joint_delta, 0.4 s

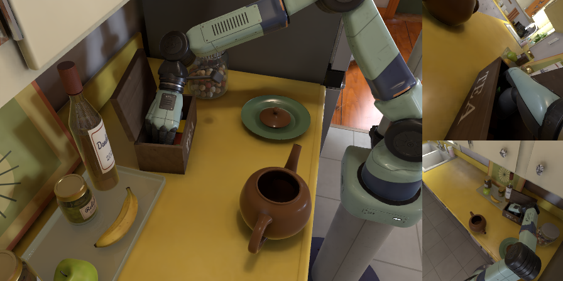R joints 109 43 37 76 24 63 -103, 203 -567 936, 17 -10 -98, 97 17 16, 0, tips 17 39 106, 19 51 108, 7 45 63, -10 41 57, -22 41 51. Camera 736 -294 1527, -69 -21 -69, -29 96 -1

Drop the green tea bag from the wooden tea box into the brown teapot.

R503452503444506584553501t501507497i501494496m500500500r500502499l501500500
